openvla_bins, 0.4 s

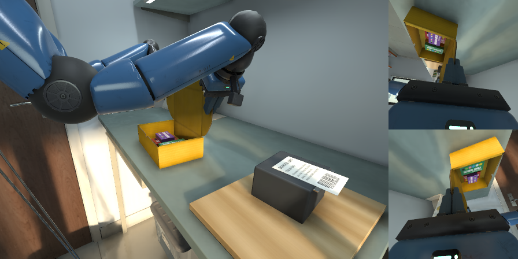R 44 -61 537, -24 55 80, -93 10 -35, 6. L -107 -150 776, 38 91 -19, 77 -20 61, 2. Base. Camera 298, 1 -94 -34

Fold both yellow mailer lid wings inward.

118 129 126 128 180 145 0 121 131 121 129 78 108 0 128 128 128
